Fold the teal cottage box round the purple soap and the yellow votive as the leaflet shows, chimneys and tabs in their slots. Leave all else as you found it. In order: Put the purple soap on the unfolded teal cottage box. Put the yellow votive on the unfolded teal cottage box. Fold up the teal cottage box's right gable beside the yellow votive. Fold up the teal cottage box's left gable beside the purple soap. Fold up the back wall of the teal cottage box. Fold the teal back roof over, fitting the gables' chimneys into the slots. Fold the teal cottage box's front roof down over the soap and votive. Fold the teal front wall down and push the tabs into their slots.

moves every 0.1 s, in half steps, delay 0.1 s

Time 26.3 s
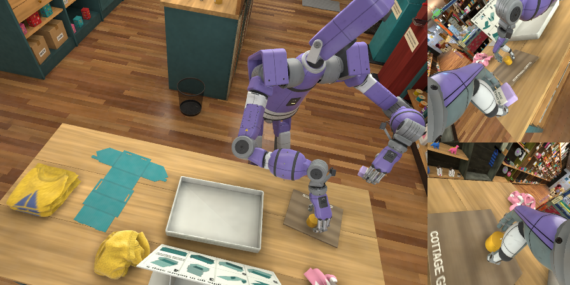C550 R623749364500600500528500404065t515507624i521587626m504587625r488588622e551716423 L676720401500600500565500576040t515483624i521427625m504428625r487429621e728699477

R500508500
hold
Rt500503500i500498500m500497500r500497500
R500500500t500508500i500492500m500492500r500492500
Rt500512500i500489500m500488500r500488500
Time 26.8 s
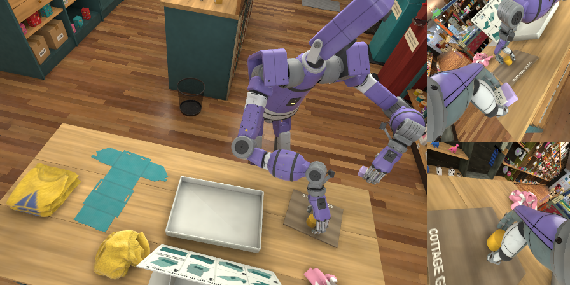C550 R623751364500600500528500404064t515507624i521587626m504587625r488587622e551717424 L676720401500600500565500576040t515483624i521427625m504428625r487429621e728699477

Rt500511500i500489500m500488500r500488500
Rt500510500i500488500m500488500r500488500
Rt500509500i500495500m500495500r500495500
Rt500497500i500494500m500500499r500495500
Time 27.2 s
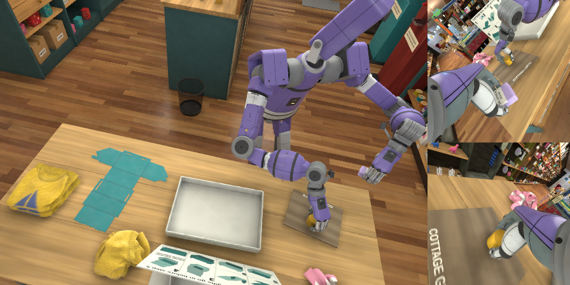C550 R623751364500600500528500404041t515519624i521575626m504574625r488575622e551717424 L676720401500600500565500576040t515483624i521427625m504428625r487429621e728699477

Rt500502499i500497499m500498499r500495500
Rt500509498i500494499m500495499
Rt501517497i500493498m500494499
Rt501513498i500495499m500496499
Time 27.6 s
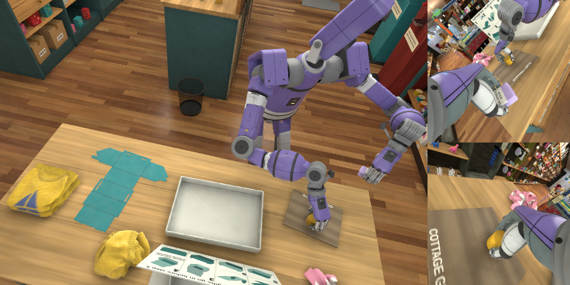C550 R623751364500600500528500404037t515519624i521570625m504572625r488567622e551717424 L676720401500600500565500576040t515483624i521427625m504428625r487429621e728699477

Rt501513498i500493499m500495499r500499500
hold
Rr500499500
hold
R500494500
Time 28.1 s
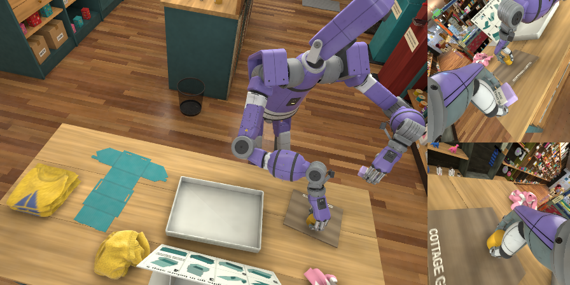C550 R623751364500600500528500404035t515520624i521570626m504572626r488565622e551717424 L676720401500600500565500576040t515483624i521427625m504428625r487429621e728699477

R500462500
R500426500
R500406500t501513497i499493498m500494498
R496408504t501514497
